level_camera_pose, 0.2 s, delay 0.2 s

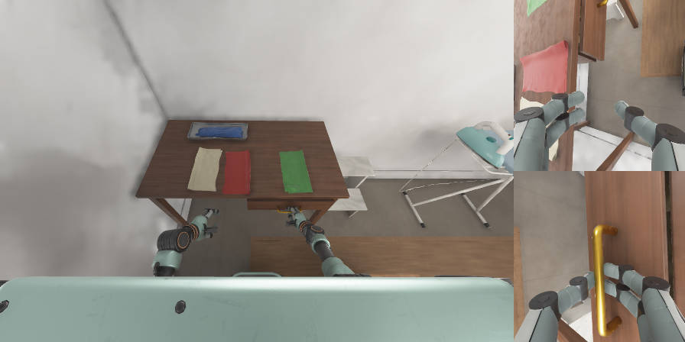R 196 911 357, -28 65 71, 0 -74 67, 4, tips 0 -10 145, 12 12 146, -12 9 146. L -172 739 252, 31 78 55, 0 57 -82, 36, tips 0 27 145, 12 -26 147, -12 -26 147. Base. Head 0 55. Camera 1622, 1 82 57, 100 -1 0
R549728339472565571500426567004t500500500i500500500m500500500 L457685313531578555500557418036t500500500i500500500m500500500 B500500500 E500500

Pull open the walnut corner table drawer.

R549727336472564571500426567000t500529482i500479490m500479489 Lt500500501
